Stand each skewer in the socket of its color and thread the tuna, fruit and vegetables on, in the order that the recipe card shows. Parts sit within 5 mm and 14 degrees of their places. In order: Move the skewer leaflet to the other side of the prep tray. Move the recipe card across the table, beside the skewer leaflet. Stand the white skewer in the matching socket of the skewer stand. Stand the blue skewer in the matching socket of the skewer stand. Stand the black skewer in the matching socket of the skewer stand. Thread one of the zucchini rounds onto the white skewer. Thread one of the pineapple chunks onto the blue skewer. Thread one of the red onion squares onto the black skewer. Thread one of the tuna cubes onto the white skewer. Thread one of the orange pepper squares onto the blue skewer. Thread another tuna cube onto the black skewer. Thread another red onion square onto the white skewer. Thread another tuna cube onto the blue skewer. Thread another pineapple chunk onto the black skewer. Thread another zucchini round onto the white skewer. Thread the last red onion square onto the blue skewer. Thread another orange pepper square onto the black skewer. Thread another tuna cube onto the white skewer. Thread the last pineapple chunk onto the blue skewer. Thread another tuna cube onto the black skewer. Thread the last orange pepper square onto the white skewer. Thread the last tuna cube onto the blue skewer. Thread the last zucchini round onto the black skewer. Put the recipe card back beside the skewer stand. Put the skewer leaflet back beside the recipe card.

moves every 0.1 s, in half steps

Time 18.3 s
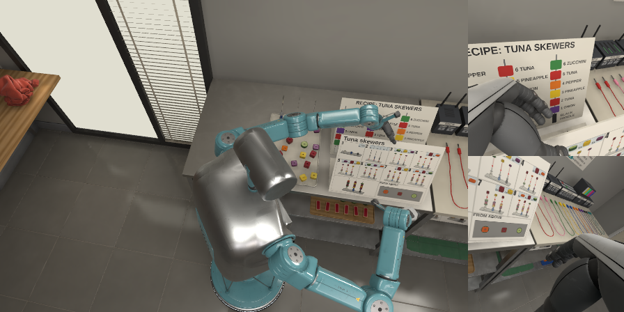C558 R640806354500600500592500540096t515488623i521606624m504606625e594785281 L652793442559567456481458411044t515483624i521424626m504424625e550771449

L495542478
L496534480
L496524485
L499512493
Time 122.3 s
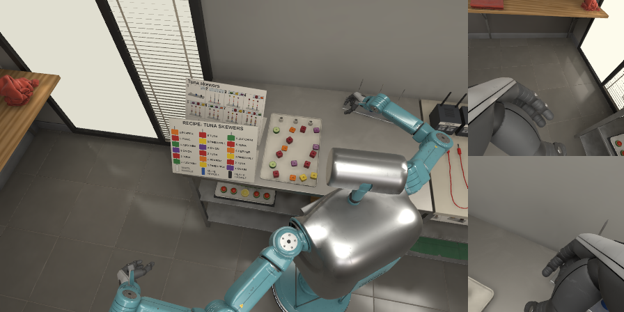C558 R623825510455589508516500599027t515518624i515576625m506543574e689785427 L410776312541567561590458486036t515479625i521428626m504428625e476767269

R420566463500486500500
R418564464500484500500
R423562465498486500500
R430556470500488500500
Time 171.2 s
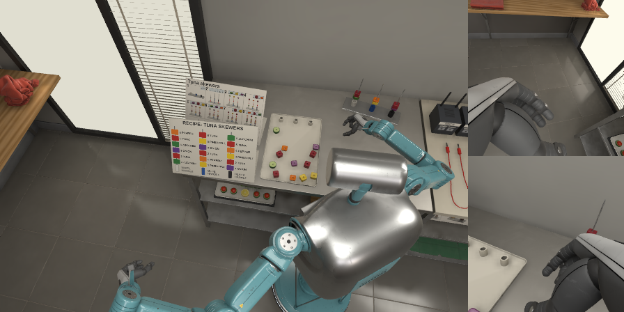C558 R616826478448585509514498599027t515518624i515576625m506544574e693806404 L410776312541567561590458486036t515479625i521428626m504428625e476767269

R408532451497488496500
R408532451499488496500
R408532449499488496500
R408534449499488494500
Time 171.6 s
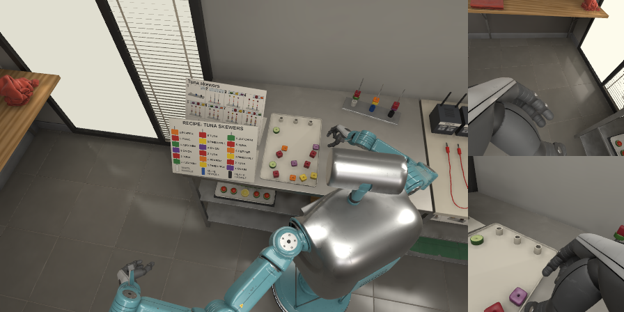C558 R596833468450587504506499600027t515518624i515576625m506544574e682815408 L410776312541567561590458486036t515479625i521428626m504428625e476767269

R408534449499490494500
R408532449499490496500
R408532449497490496500e428538505
R412532453497488496500
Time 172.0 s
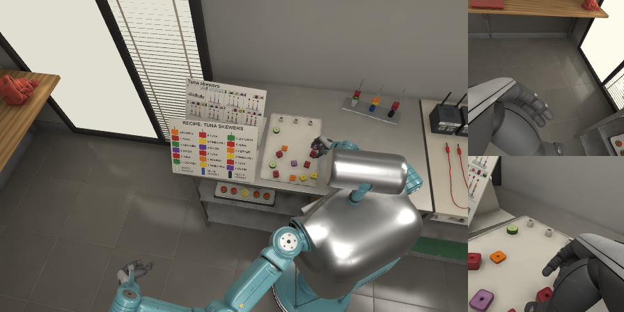C558 R579839458453588500500499600027t515518624i515576625m506544574e666824409 L410776312541567561590458486036t515479625i521428626m504428625e476767269

R419528458499490496500
R439520466500492498500
R462514478500496498500
R482508491
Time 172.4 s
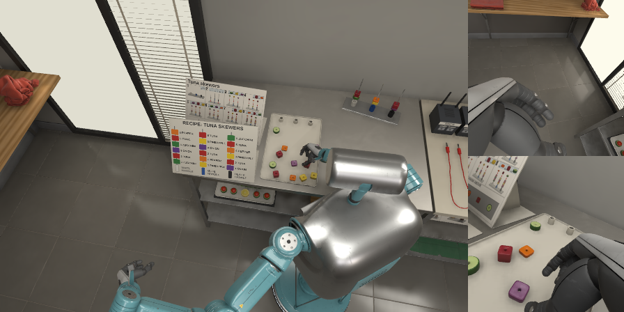C558 R566844451455589498494500600027t515518624i515576625m506544574e655829408 L410776312541567561590458486036t515479625i521428626m504428625e476767269

R495502497
hold
hold
hold
R481518507498498500500
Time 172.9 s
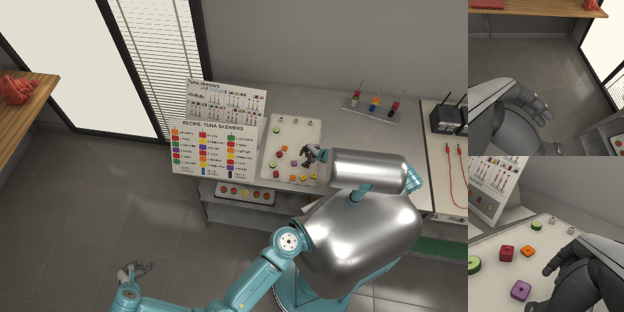C558 R565844450455589498494500600027t515518624i515576625m506544574e654829408 L410776312541567561590458486036t515479625i521428626m504428625e476767269

R464536513
R462542513500498500500
R471540509
R485534505
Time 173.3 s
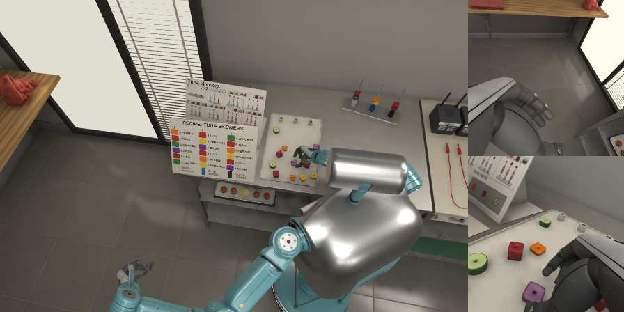C558 R558852453455589496493500600027t515518624i515576625m506544574e649831408 L410776312541567561590458486036t515479625i521428626m504428625e476767269

R496526501t500502500i500498500
R500518500t500508500i500492500
R500514500t500511500i500489500
Rt500501500i500497500
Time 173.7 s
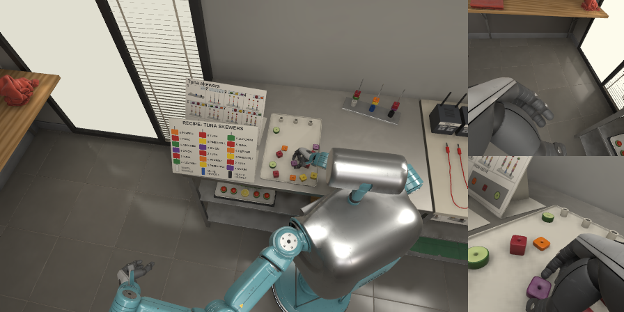C558 R558856453455589496493500600018t515524624i515570625m506544574e649831406 L410776312541567561590458486036t515479625i521428626m504428625e476767269

Rt500504499i500496499m500500499
Rt501507498i501493498m500500497
R502502500t501510498i501490498
Rt500507499i501493499m500500497
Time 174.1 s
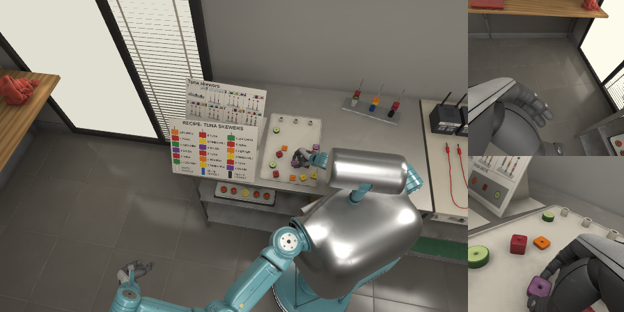C558 R558856453455589496493500600014t516526623i516567625m506544572e649831406 L410776312541567561590458486036t515479625i521428626m504428625e476767269

Rt500503500i500497500m500500497
Rt500502500i500498500m500500497
R500494500t500504499i500497499m500500497
R500480500t500505499i500496499m500500497e500496512
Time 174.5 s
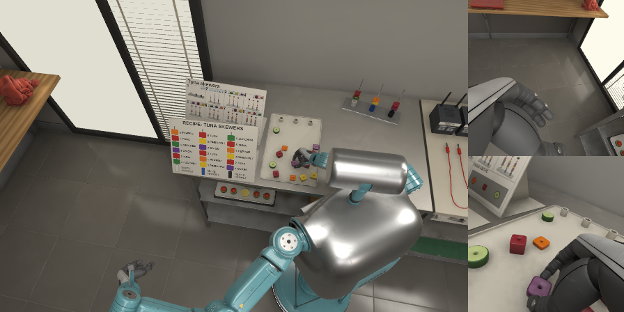C558 R558855453455589496493500600014t516526624i515567625m506544568e649831406 L410776312541567561590458486036t515479625i521428626m504428625e476767269

R505460505t500504499i500497499m500500497
R515446516500502500500t500502500
R534444532500506500500
R558450551500510500500t500503500m500500501
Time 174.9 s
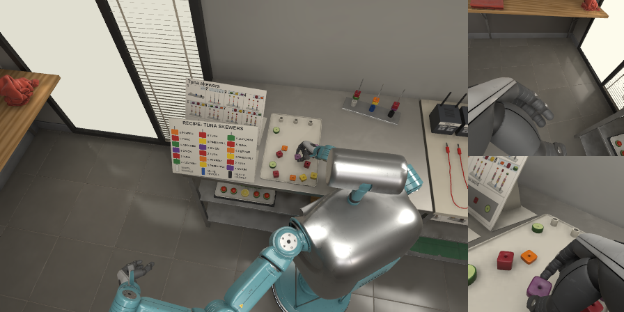C558 R563845458455589498496500600015t515526624i515567625m506544565e650829411 L410776312541567561590458486036t515479625i521428626m504428625e476767269

R574456564500512500500
R579460567500512500500e554468527
R581460567500512500500
R579460569500512500500
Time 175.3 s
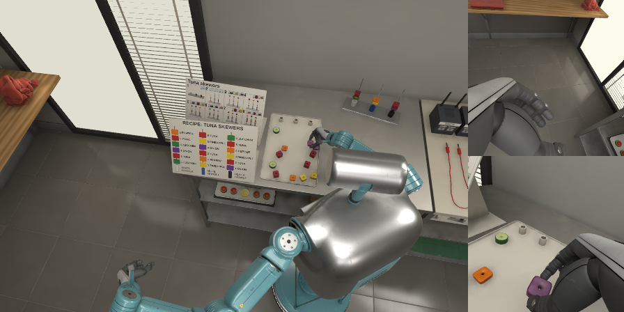C558 R580836472455589502505500600015t515526624i515567625m506544566e661823416 L410776312541567561590458486036t515479625i521428626m504428625e476767269

R579460569500512500500
R579460569500512500500
R579460569500512500500
R579460567500514500500
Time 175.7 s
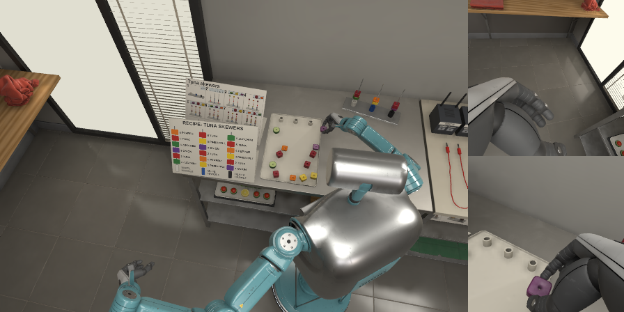C558 R597828487455589506513501599015t515526624i515567625m506544566e669816420 L410776312541567561590458486036t515479625i521428626m504428625e476767269

R579460567502514500500e534462518
R579460567502512498500
R579458569500512498500
R579460569500512500500
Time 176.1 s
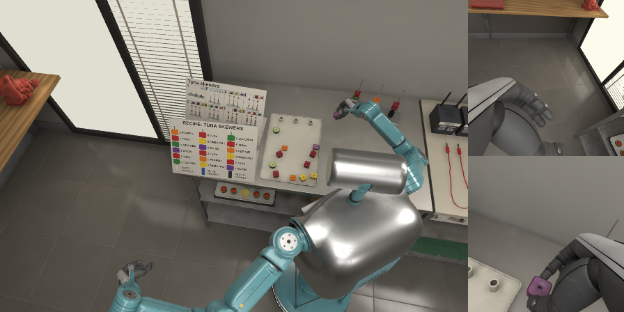C558 R613819501456589510522500598015t515526624i515567625m506544566e675808424 L410776312541567561590458486036t515479625i521428626m504428625e476767269

R579460567502514500500
R579460567502514500500
R579460567500512500500
R579460569500512500500t500504499
